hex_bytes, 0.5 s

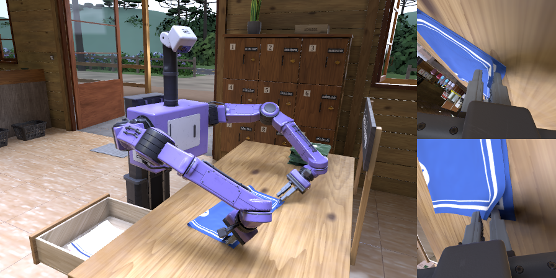R 77 585 825, -33 79 52, 64 59 -50, 14. L 323 584 1116, -75 62 -23, 59 47 -66, 14. Base. Camera 1414, 1 29 96, 100 -2 0

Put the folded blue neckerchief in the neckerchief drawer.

81A7EE5F47FA7FC7FFB877BC7F0606800800800B90800800800
